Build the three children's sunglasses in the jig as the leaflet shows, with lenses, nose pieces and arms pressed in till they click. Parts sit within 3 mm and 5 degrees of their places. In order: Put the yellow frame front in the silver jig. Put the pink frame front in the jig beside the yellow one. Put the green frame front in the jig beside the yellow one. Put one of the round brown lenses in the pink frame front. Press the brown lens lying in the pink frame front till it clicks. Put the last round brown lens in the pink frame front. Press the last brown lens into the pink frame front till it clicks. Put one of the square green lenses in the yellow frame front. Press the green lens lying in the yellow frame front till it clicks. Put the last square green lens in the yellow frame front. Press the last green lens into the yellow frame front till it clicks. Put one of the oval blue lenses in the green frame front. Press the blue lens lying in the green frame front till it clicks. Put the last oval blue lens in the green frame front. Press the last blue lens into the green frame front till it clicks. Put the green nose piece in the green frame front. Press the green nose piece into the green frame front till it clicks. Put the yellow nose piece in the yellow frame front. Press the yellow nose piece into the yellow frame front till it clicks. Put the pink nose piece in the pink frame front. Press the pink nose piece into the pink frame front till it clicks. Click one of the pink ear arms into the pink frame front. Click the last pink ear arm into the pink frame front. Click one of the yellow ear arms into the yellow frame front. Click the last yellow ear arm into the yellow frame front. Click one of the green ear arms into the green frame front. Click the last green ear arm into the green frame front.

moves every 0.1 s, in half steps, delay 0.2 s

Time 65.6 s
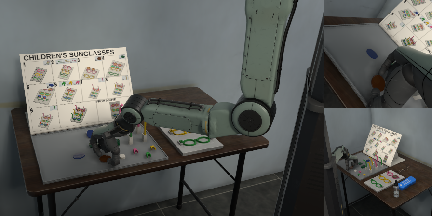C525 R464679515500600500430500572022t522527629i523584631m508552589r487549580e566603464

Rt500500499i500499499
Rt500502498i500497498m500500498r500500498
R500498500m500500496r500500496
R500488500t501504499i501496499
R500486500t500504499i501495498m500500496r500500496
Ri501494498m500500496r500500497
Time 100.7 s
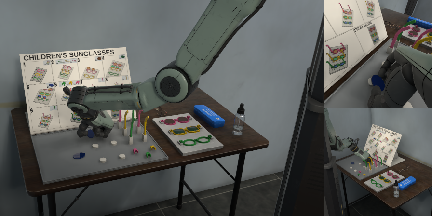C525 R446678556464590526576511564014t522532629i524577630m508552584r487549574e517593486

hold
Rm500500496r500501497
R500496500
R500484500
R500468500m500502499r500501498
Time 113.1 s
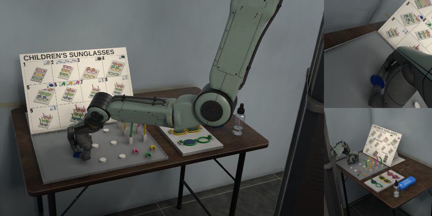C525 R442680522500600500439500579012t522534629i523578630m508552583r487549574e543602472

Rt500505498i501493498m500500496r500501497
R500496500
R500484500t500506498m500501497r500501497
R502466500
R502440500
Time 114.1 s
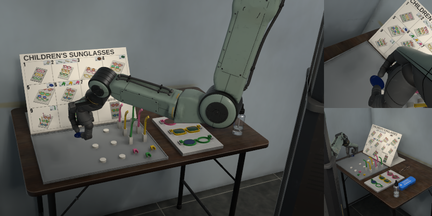C525 R444658523500600501439500580013t522534629i523577631m508554576r487551568e546603472

R605478575498506498500
R609492574500508498500
R614500566500508498500
R617500559502508498500
R618498551502508498500
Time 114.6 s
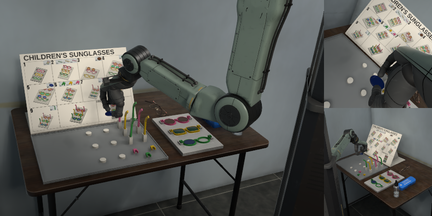C525 R470648542500600499444501583013t522534629i523577631m508554576r487552568e557604468

R619498545500508498500
R616500536500508498500
R613500530502508498500
R610500521502506498500
R607500515500506498500
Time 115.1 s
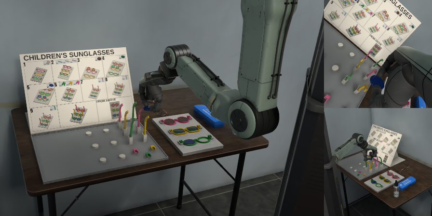C525 R502647553500600499449501586013t522534629i523577631m508554576r487552568e564603458

R604500510500506498500
R602502506500506498500
R599504502500506498500
R597514497500506498500
R598538493500506498500
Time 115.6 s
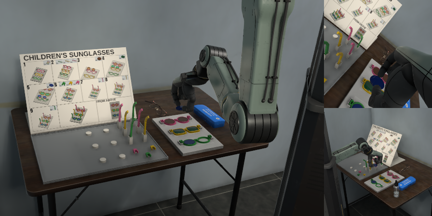C525 R531647556499600500454500589013t522534629i523577631m508554576r487552568e562602448

R588562494500506498500
R555590496
R525602497
R508586497
R502560498
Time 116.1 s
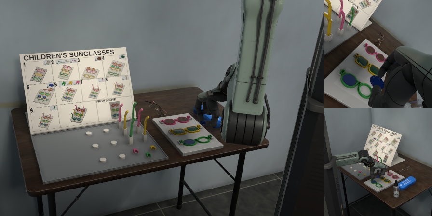C525 R551663555499600500457500590013t522534629i523577631m508554576r487552567e555601445

R500532500
R500514500
Rt501506497m500500499
Rt501504498i501496498
Rt501503499i500497499m500500501r500500501
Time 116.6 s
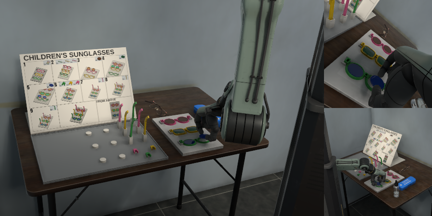C525 R552675555500600500458500591013t522534629i523577631m508554576r487552567e555602446

Rm500499503r500499502
R500504500500502498500m500499504r500499503
R500512502r500499503
R497516504500502500500
R497512504
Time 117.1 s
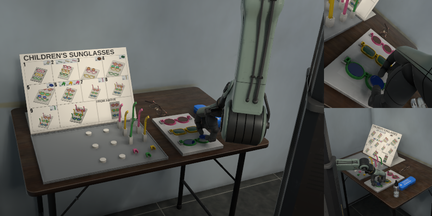C525 R552675555501600500458500591012t523534629i523577631m508553579r487551570e556602446

R498508500
R500504500m500500501
Rt500504498i501496499
Ri501496498m500500499r500500499
Rt500505498i501495498m500500497r500501498
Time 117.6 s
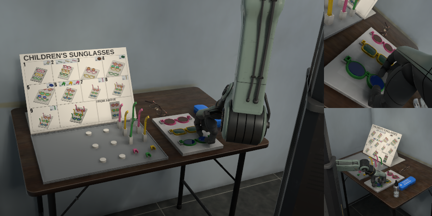C525 R552677555501600500459500591012t523533629i523577630m508553580r487550571e556602447

Rt500503499i500497499m500500498
R500502500t500501500i500499500m500500501r500500501
R500500500t500499500i500501500
Rm500500502
Rt500498500i500502500
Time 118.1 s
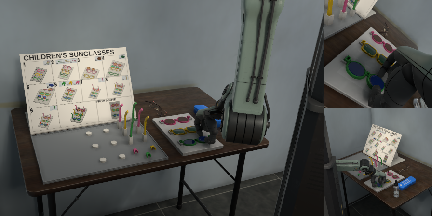C525 R552677556501600500459500591012t523533629i523577630m508553579r487551570e556602447

Rt500498500
Rt500495501i499505501
Rt500493500i499510500m500500504r500499503
Rt499494501i498510500m500499506r500498505
Rt499498499i499505500m500500507r500499506
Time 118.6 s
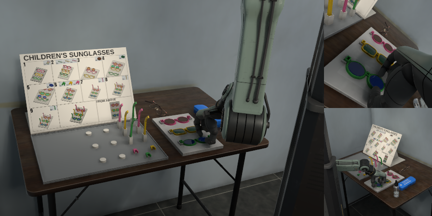C525 R552677555501600500459500591021t523528630i523582631m508553581r487550572e556602447

R500496502t500501499i499500500m500500505r500499505
R497490508504500501500i500498500
R492486517508500503500m500500502
R484492528507500505500r500500501
R483504532507500505500
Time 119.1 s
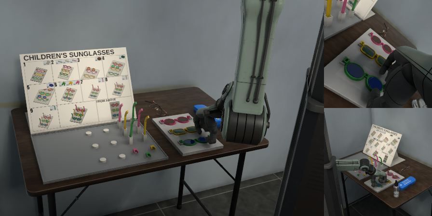C525 R551676557500600502459498591024t522526629i522587630m508553589r487548579e556602447

R491514519
R497520504
R500522498
R500526498
Rt499499502
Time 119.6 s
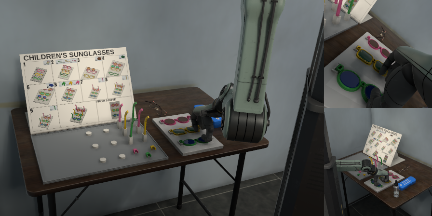C525 R549677562498600506459493591023t523527627i522586630m508553590r487549579e557602450

hold
hold
R498490498502498500500t499500504i500497500
R495462489500492500500t500503503i501495500
R479452465500470500500t500504501i501495500
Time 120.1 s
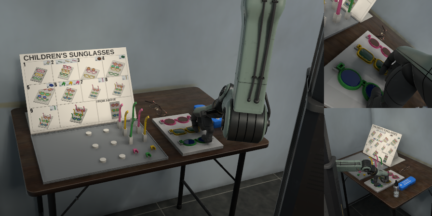C525 R549678562498600505459495591022t523528626i522586630m508553590r487549580e557602450

R457460433500448500500t500504500i501495500
R441478419500434500500t500503500i501495500
R430492420498428500500i500497500
R422500424496424501500t500502500i500498500
R416502434496424501500t500503500
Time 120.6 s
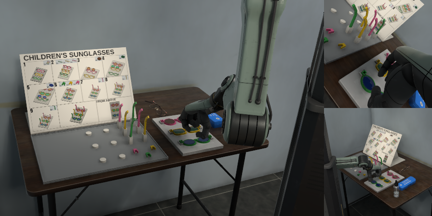C525 R536669545498600504421496562013t522533629i524578630m508553590r487549580e557601443

R411502441496424501500t500500499i500498499
R408502447496424501500t500502499i500496499m500500497r500500497
R405504456498426502500t500501500i500500501m499500500r500500501
R406506467498432502500t500502500i500499500r499500500
R424510477496446501500i500502500m500500502r500500502
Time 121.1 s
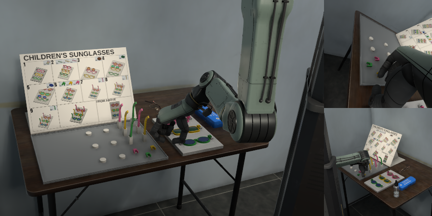C525 R512670530498600501400498495009t522535628i524575630m508553588r487549578e562603453

R445512486496464501500
R471510492498480502500
R488508496t500499500
R498504498500498502500
R500502500
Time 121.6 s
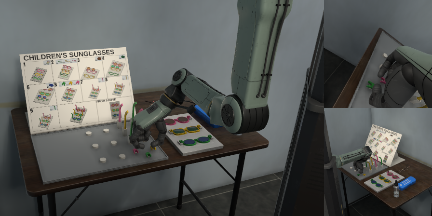C525 R499672526498600499406498466009t522536628i524577630m508553590r487549580e560604464

hold
hold
R502516500500498500500
R502532500500496502500
R500530500
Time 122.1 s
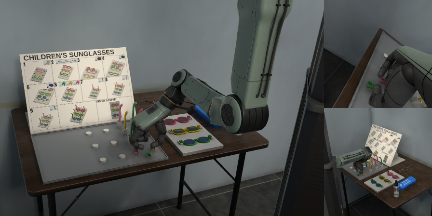C525 R499673526497600499406497465010t522536628i524577630m508553590r487549580e560604464

R500518502
R500508500
hold
hold
hold
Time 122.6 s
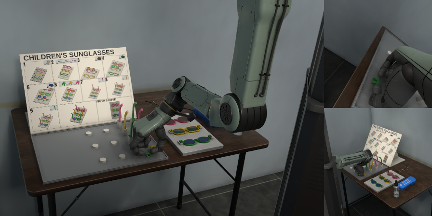C525 R499679526497600498407496464010t522536628i524577630m508553590r487549580e559604466

Rt500503500i500497500
Rt500505500i500496500
hold
Ri501496500
Ri501496500
Ri501496500
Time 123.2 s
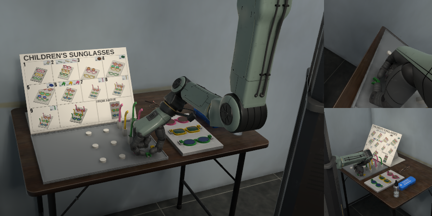C525 R499679526497600499407496464003t522540628i524573630m508553590r487549580e559604466

Rt500502500i500496500
Rt500503500i500496500
Rt500499500i499500500
Rt500502498i500498498m500500499r500500499
R500496500t500503498m500500496r500500497
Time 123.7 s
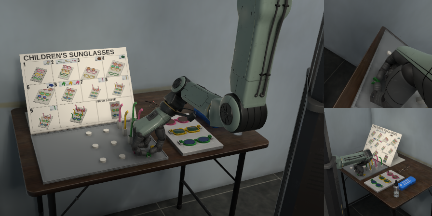C525 R499679526496600499407496464000t522541629i524569631m508553590r487549580e559604465

R500488500t500504499i500497499r500500496
R500488500i500496499m500500496
Rt501505499i501496499m500500496r500500497
Rt501506498i501494498m500500496r500500497
Rt501507497i501494497m500500496r500500497
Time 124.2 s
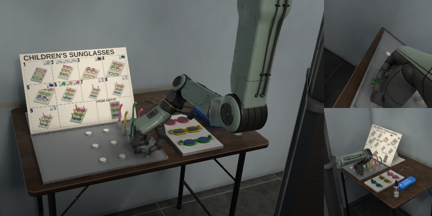C525 R499677526496600499407496464000t522541629i524568631m508553585r487549576e560604465

Ri501493497m500500497r500501497
R500490500t501508496i502492496m500501497r500501497
R502476500
R520468503498500500500t501509496i502491495m500501498r500501498
R547466509496500497500
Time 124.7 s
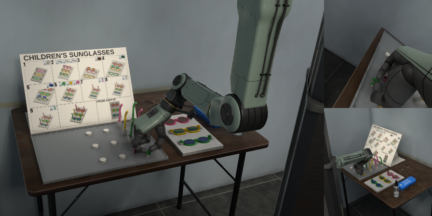C525 R499675526496600499407496464000t522542629i525568631m508553579r487550571e560604465

R576474519495500495500t501510496m500500498r500501498
R599488532493500493500
R607500547491498493500m500500498r499501498
R605506561489498490500
R595508572491498491500
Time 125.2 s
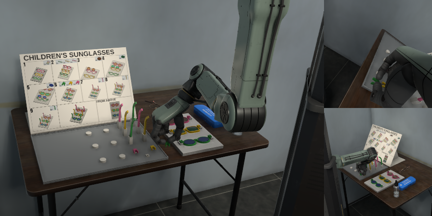C525 R518669531499600495407497464000t523542629i525568631m508554577r487551569e559604465

R584508578491498491500
R567510572493498491500
R545512557495500493500
R525512536
R512508518
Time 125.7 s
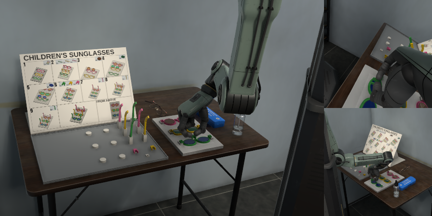C525 R540671549504599487407499463000t523542629i525568631m508554576r486551568e560602487

R503506506
R502502500500500498500
R500500500
hold
hold
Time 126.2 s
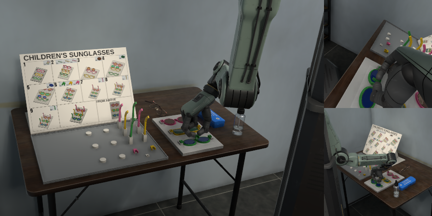C525 R543673553506599486407500463000t523542629i525568631m508554576r486551568e561600493

R502504500504502501500
R502510502506504503500
R502514502
R500514500
R500508500
hold
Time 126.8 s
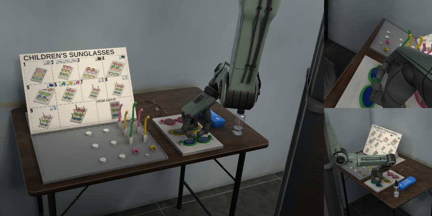C525 R543675554504599488406500465000t523542629i525568631m508554576r486551568e561600493

hold
R500502500t500505498i500495498
R500500500t501500500i500499500
Rt500499500i500501500
Rt500499500
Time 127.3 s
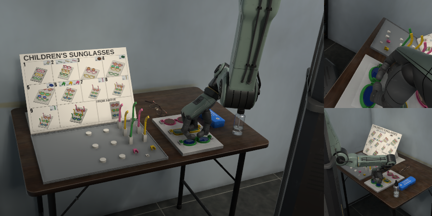C525 R543675554504599488406500465000t523542629i525568631m508554576r486551568e561600493

Rt500498500i500502500
Rt500498500i500502500
Rt500495500i499506500m500499504r500499503
Rt500495499i499507499m500500507r500499506
Rt499497499m500500507r501499506
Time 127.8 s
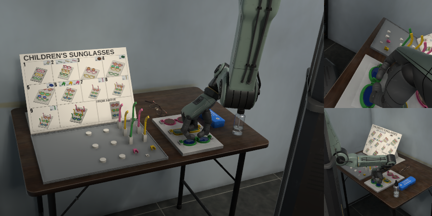C525 R543676554504599488406500465003t523539629i525570631m508554576r486551568e561600493

Ri499503500m500500507r501499507
R500494500i499501500m500499506r500499506
R500478500m500499505r500498505
R494476497
R479496489m500500502
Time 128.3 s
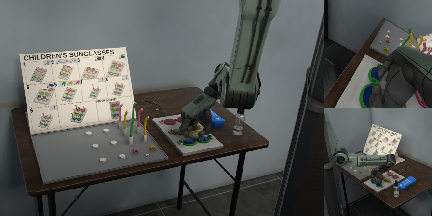C525 R543674554504599488406500465010t522536628i524577631m508553587r486549578e561601492

R472512486
R483508492
R496506497
R500512500
R500518500
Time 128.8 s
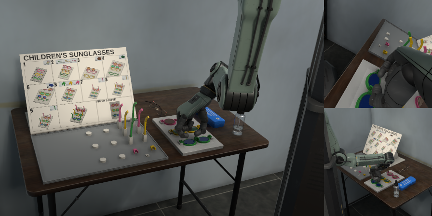C525 R539674552505599488406500465010t522536628i523577630m508552590r487548579e560601490

R500518500
R500520498t500500502
R499518496t500499503
hold
hold
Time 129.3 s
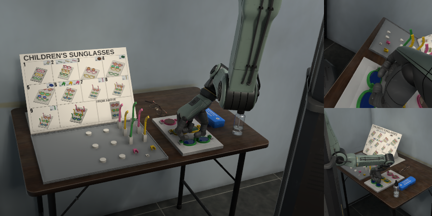C525 R539676552505599489406501465008t523537626i523577630m508552590r487548579e560601491

R497490495500500500500t499498503
R493466493502500502500t499497505
R474460472511500510500t500499502
R451468445520500515500t500499500
R431486432526498520500t500501499
R416500436527498522500
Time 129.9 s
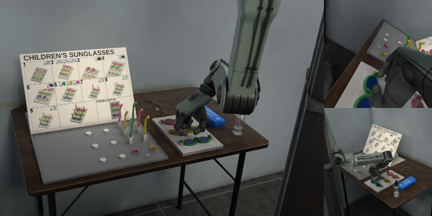C525 R535670548501600495406499465011t522535630i523577630m508552590r487548579e559603478

R408508449527500522500
R410512465527500522500
R430512480522500519500
R451512489514500514500
R473510494509500509500
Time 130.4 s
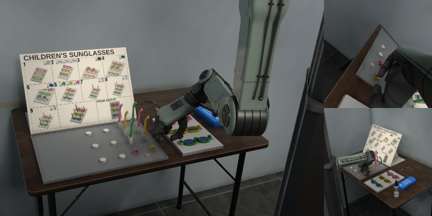C525 R513670536485597518407493463010t522536629i523577630m508552590r487548580e560603458

R486506498
hold
hold
hold
R493508507505496505500
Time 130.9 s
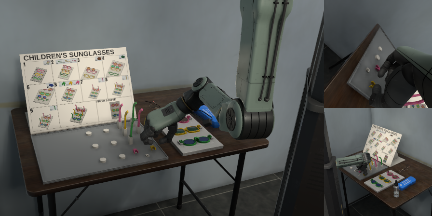C525 R505672535479595525408489463010t522536629i523577630m508552590r487548579e561603455

R486514516509494505500
R483518518508496503500
R486518514
R493520505
R498518500
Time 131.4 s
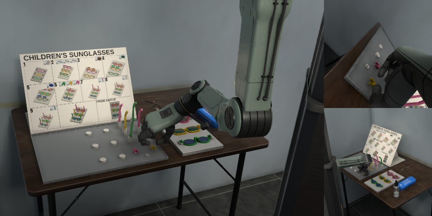C525 R502676539476593529409489459010t522536629i523577630m508552590r487548579e561603458

R500510500
hold
hold
Rt500501500i500498500
Rt500504499i500495500
hold
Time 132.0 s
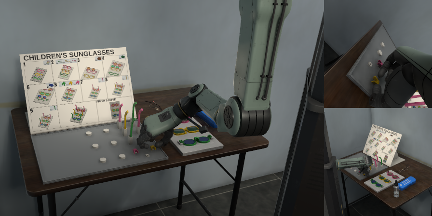C525 R502678539476593529409489459010t522536629i523577630m508552590r487548579e561603459

Rt500503500i500495500
Rt500502500i500495500
Ri500495500
Rt500502500i501495500
Rt500499500i500499500
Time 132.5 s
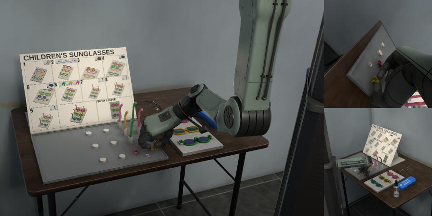C525 R502678539476593529409489459002t522540629i524570631m508552590r487548579e561603459

Rt501502498i501498498m500500499r500501499
Rt501505497i501495497m500499496r500500496
Rt501508496i501494496
R500492500m500500496r500500496
R500484500t500508497i501492496m500500496r500500497
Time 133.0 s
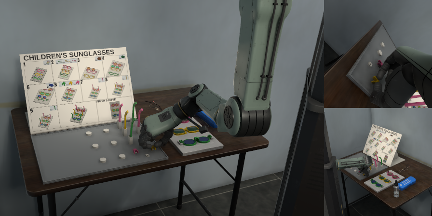C525 R502678539476593529409489459000t522540628i525568630m508552586r487548576e561603459

R505480495t501508497m500500496r500500497
R512480489m500500496r500501497
R516482484m500500496r500501497
R517484482
R512490489m500500497r500501497
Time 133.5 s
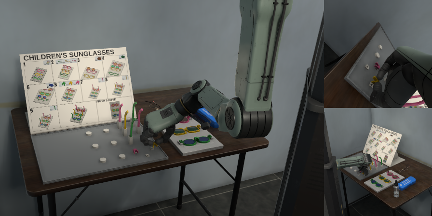C525 R504674537476593529409489459000t522541628i525568630m508552581r487549572e561603456

hold
Rt501509496m500501498r500501498
Rm500501498r500502498
R500496500m500502498
R502484500
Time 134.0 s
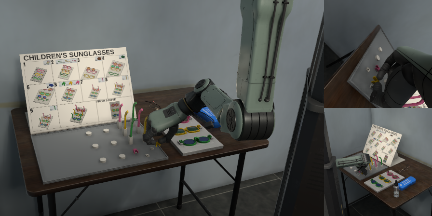C525 R506672535476593529409489459000t522541628i525568630m508553577r486551568e561603453

R508474503
R528472516
R550476535498500500500
R567490556496500499500
R575504571494502497500
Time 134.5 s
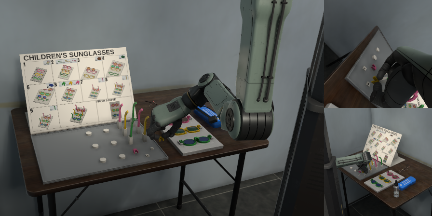C525 R512666539475593529409488459001t522541628i525568630m508554575r486552567e560603455

R571512585495502495500
R564514594495502495500
R551516596495502495500
R538516592
R522516572499500496500
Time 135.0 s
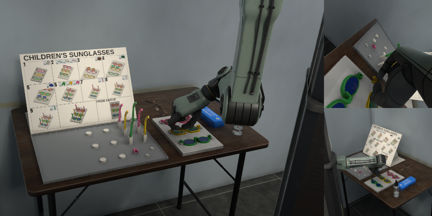C525 R530669561477594524409488461001t522541628i525568630m508554575r486552567e560603480

R513514550499502496500
R506510527
R503506510500500500500
hold
hold
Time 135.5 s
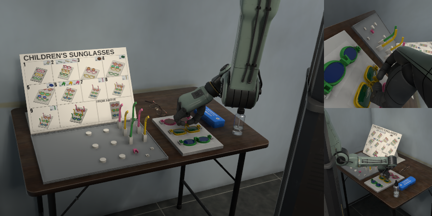C525 R533672573479595523408489462001t522541628i525568630m508554575r486552567e562600493

hold
R498506498500500498500
R498512498
R500514500500500498500
R502512502
R500508500
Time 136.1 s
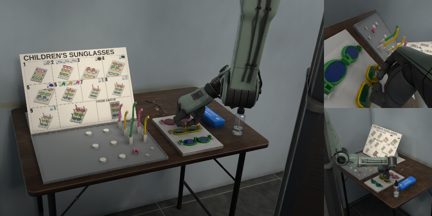C525 R533674573479595523408489462001t522541628i525568630m508554575r486552567e562600494

hold
hold
Rt500507497i501494497
Rt500502499i500498499
Rt500499500i500501500
